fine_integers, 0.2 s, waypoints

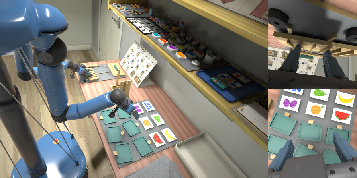R 420 -380 209, 53 0 -85, 19 -98 12, 94. L 492 279 44, 79 -5 -61, 6 100 0, 52. Base. Camera -80 -832 954, 56 53 -64, 77 -62 17
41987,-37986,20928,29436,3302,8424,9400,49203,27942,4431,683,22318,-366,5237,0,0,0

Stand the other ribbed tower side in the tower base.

41986,-37992,20929,29435,3302,8424,9400,49275,27409,6151,799,22291,-125,4237,-12,-13,-2
